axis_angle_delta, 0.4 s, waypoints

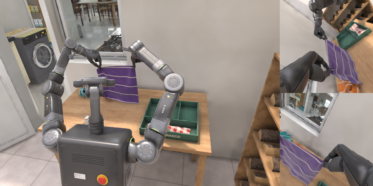R 664 -44 1086, 15 18 -97, 98 8 17, 0, tips 13 41 125, 17 50 125, 7 45 63, -10 43 56, -22 41 51. L 663 202 1084, 30 -18 -94, -13 97 -23, 0, tips 16 -40 123, 17 -54 124, 7 -45 63, -10 -43 56, -22 -42 51. Base. Camera -451 -347 1605, 82 21 -53, 20 -98 -6

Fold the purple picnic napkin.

right position: 2.7 -0.2 -0.2; rotation: 0.24 -0.85 -0.47 0.2; thumb: 0.4 2.5 -0.9; index: 0.4 -2.3 -1.1; middle: -0.1 0.0 0.0; ring: 0.0 0.0 0.0; little: 0.1 -0.1 0.1
left position: 2.8 -0.1 -0.3; rotation: 0.52 -0.58 0.63 0.2; thumb: 0.1 -1.6 -0.6; index: 0.2 1.4 -0.6; middle: 0.0 0.0 0.1; ring: 0.0 0.0 0.0; little: 0.0 0.0 0.0
base: -0.1 0.0 0.0
